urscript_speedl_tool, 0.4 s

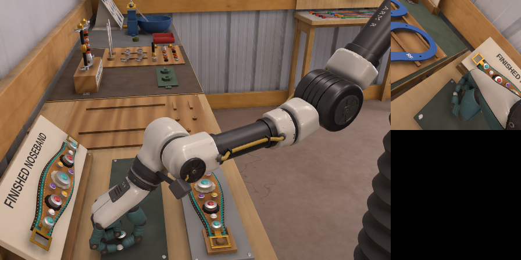R -142 500 495, -3 100 -1, -90 -3 -43, 2, tips 18 34 106, 18 58 108, 7 44 67, -10 41 60, -21 40 54. Base. Camera 498, 0 46 89, 100 0 0

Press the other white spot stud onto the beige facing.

speedl(in_tool([-0.001, 0.003, -0.043, 0.00, 0.00, 0.00]), a=5)
rq_move(255)
set_thumb([0.000, 0.002, -0.004])
set_index([0.002, -0.003, -0.004])
set_middle([0.000, 0.000, -0.004])
set_ring([0.000, 0.002, -0.007])
set_little([-0.001, 0.002, -0.004])
set_base([0.000, 0.000, 0.000])
